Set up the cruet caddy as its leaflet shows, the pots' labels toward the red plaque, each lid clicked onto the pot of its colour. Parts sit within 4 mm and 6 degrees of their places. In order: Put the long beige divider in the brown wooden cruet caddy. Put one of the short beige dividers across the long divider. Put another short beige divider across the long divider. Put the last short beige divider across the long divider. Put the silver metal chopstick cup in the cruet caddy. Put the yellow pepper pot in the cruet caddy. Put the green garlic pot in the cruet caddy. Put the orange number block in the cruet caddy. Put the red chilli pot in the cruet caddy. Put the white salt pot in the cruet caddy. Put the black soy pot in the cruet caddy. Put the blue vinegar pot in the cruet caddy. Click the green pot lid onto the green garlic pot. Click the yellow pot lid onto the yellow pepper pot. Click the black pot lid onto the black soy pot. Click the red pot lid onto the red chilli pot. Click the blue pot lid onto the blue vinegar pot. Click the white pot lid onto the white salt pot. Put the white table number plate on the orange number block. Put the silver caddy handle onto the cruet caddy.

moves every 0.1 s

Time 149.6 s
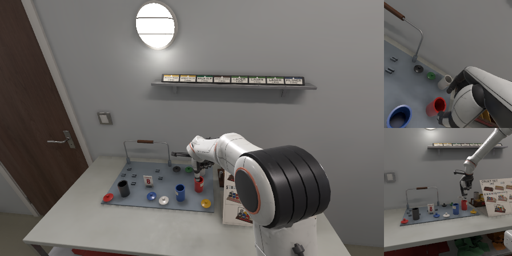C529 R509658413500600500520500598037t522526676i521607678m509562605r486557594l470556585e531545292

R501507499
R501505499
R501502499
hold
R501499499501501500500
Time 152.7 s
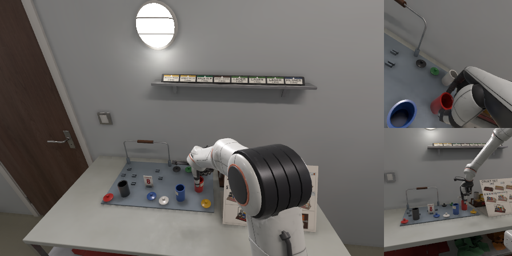C529 R509669413500600500520500598028t522533677i521602678m509562605r486557594l470556585e530548297

Rt501513497i502484497m500499495l501500496
Rt501515497i502484497r500500496l501501496
Rt501515497m500500495r500500496l501501496
R501498499t501516497m500500496r500500496
Rm500500496r500501496l500501497
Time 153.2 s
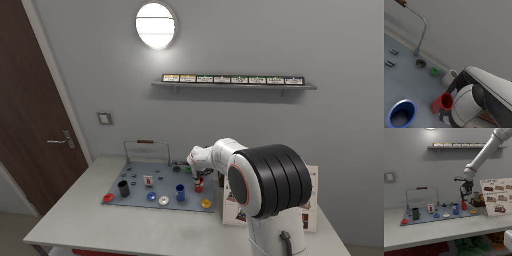C529 R509669413500600500520500598026t522533676i522600678m509562598r486557587l470557579e530548297

Rm500500496r500501496l500501497
Rm500500496r499501496l500501497
Rm500500496r499501496l500501497
R501494499m500501496r499501497l500501497
R501487499
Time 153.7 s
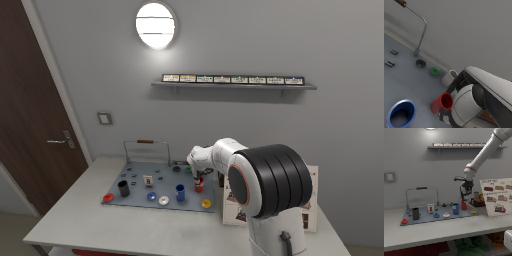C529 R510669413500600500520500598026t522534676i522600678m509562592r486558581l469559574e530548296

R501486499m500502498r500502498
R500492499
hold
hold
hold
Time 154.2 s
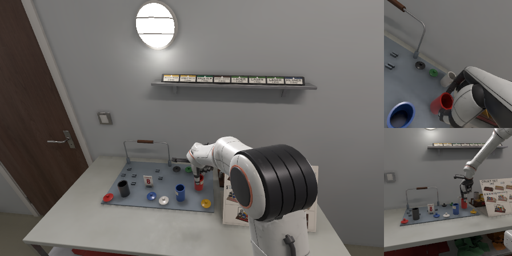C529 R509666413500600500520500598027t522534676i522600678m509564590r486560580l469559573e530547295

R504497507
R507497516500502500500
R514495520500504500500
R521492520500507500500
R532488517501511500500
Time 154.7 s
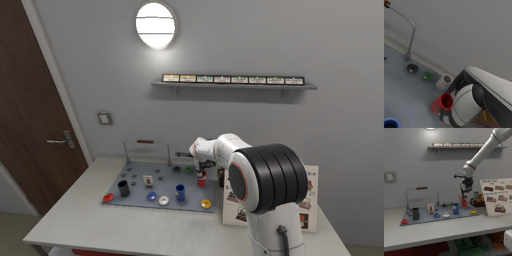C529 R515664421500600499526501596027t522534676i522600678m509564590r486560580l469559573e531550300

R540486513501514500500
R545483508501517500500
R547483504500518499500
R546483501500518499500
R548483500500518499500
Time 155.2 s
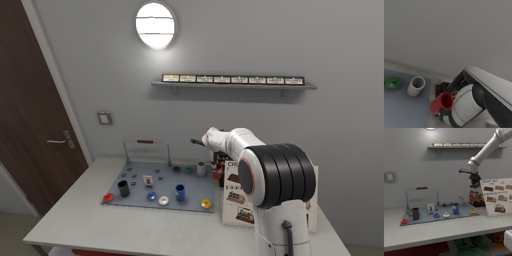C529 R538656426499600500555501584027t521534676i522600678m509564590r486560580l469559573e536550301

R548483499500518499500
R547484499499518499500
R546484500499518498500
R548483500500518498500
R547485499500518499500
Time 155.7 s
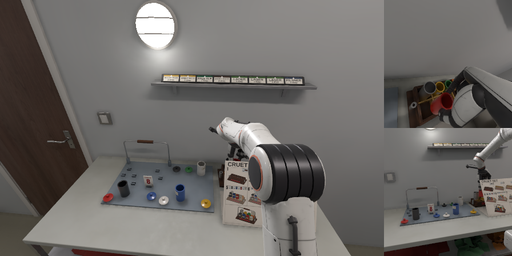C529 R564648426499600500580501561027t522534676i522600678m509564590r486560580l469559573e542551304

R546487499499518499500
R541494500499516499500
R535499500499513498500
R528505499500511498500
R522509499500509499500
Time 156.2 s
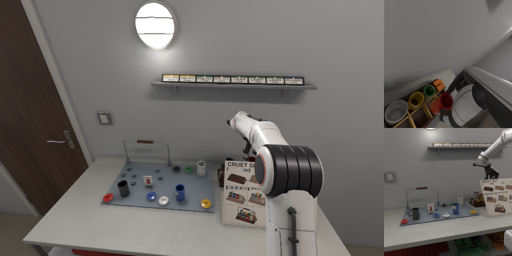C529 R585645426499600499593501536027t521534676i522600678m509564590r486560580l469559573e547557310

R513515499500505499500t502515497i501485497m500500499r499501499
R507517499500502499500
R503515499
R501510499
R500507499
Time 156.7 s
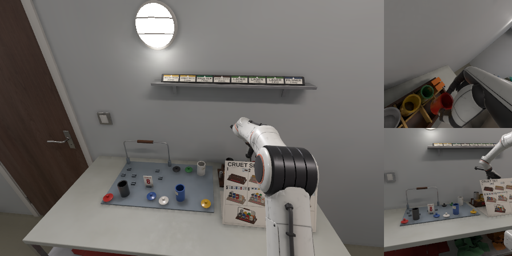C529 R589654426500600499595501531027t522534676i521600678m509564589r485560580l469559573e548560313

R500504499
R500501499500501500500
R500500499
hold
hold
